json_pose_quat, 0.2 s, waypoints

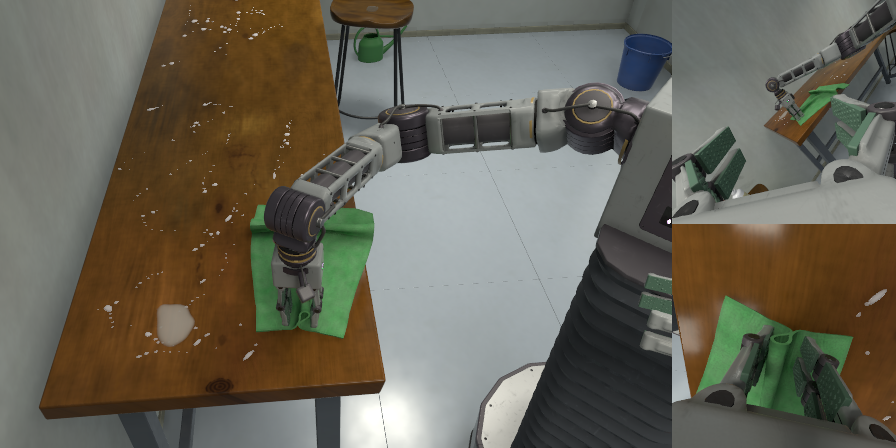R 582 -507 20, 0 0 -100, 58 -81 0, 38. L 416 -31 243, 25 -97 -7, -91 -21 -37, 112. Camera 1063 -24 854, -57 -47 -68, -64 77 0
{"right": {"position": [0.582, -0.507, 0.020], "rotation": [0.001, -0.952, -0.306, -0.001], "gripper": 0.038}, "left": {"position": [0.416, -0.031, 0.243], "rotation": [0.309, 0.485, -0.548, 0.607], "gripper": 0.112}}

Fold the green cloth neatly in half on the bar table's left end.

{"right": {"position": [0.582, -0.507, 0.015], "rotation": [0.002, -0.952, -0.306, 0.002], "gripper": 0.037}}
